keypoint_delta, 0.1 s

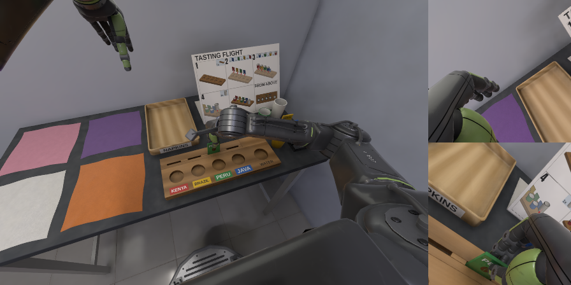R -2 471 389, 1 100 1, -32 -1 95, 0, tips 15 39 124, 23 54 125, 6 54 125, -10 43 56, -22 42 51. L -224 179 443, 0 100 0, 31 0 -95, 96, tips 15 12 123, 21 -106 124, 4 -106 125, -13 -107 122, -28 -104 102. Base. Head -18 50. Camera 551, 0 77 64, 100 0 0

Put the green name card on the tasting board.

R500503500t501515494i499491496m500492496r500499500l500500500 L500500500 B500500500
